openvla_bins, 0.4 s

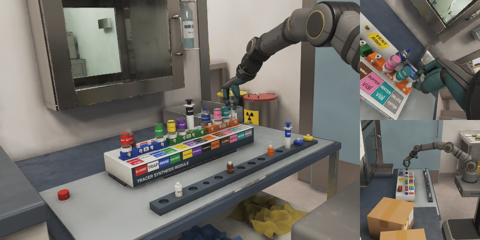R 177 -46 1071, 7 97 25, -61 -16 77, 4, tips 13 29 104, 20 44 105, 4 47 105. Base. Camera 1145, -7 -97 -25

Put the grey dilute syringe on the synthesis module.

129 137 130 128 128 127 0 128 128 128 128 128 128 128 128 128 128 128 128
